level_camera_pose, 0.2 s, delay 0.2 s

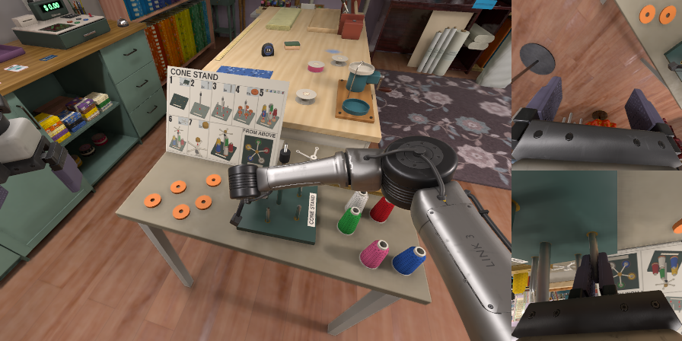R 2 537 430, 16 81 56, -96 0 27, 10. L -340 272 218, 0 100 0, 94 0 34, 94. Base. Head -20 47. Camera 607, 0 73 68, 100 0 0
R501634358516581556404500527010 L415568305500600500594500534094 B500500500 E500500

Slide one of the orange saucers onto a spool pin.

R501634358516581556404500527025 E501500
